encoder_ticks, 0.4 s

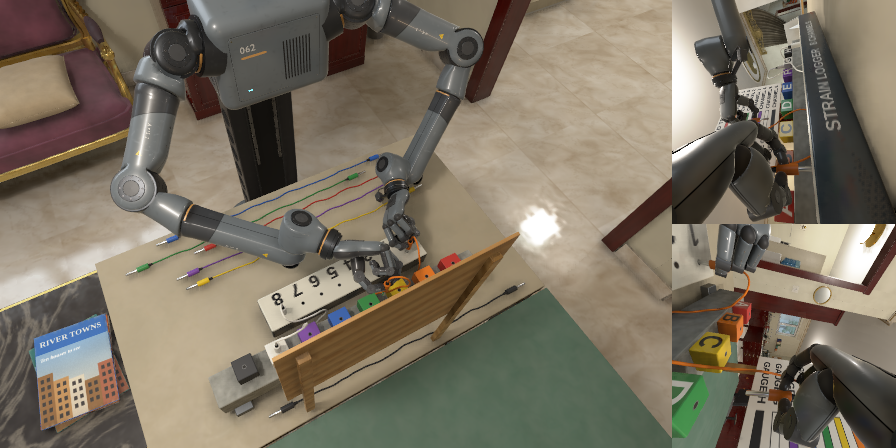R joints 44 46 -60 92 -46 -10 48, 683 -13 1063, 92 8 -37, 5 95 31, 1, tips 17 33 108, 25 55 109, 6 45 63, -14 43 57. L joints 48 64 -98 101 -69 -56 89, 571 144 930, 92 18 -35, -33 85 -42, 0, tips 15 -37 107, 25 -59 109, 6 -45 63, -14 -43 56. Torso joints 722. Base. Camera 931 -297 1896, -44 26 -86, 47 88 3
2543,2576,1370,3090,1525,1930,2590,1,17,33,108,25,55,109,6,45,63,-14,43,57,2596,2772,935,3196,1261,1416,3062,0,15,-37,107,25,-59,109,6,-45,63,-14,-43,56,722,0,0,2048

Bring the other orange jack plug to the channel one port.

2543,2576,1370,3089,1526,1930,2590,0,21,46,101,24,44,102,6,45,62,-14,43,57,2588,2757,934,3173,1252,1414,3072,0,21,-54,97,24,-42,98,6,-45,63,-14,-43,56,722,0,0,2048
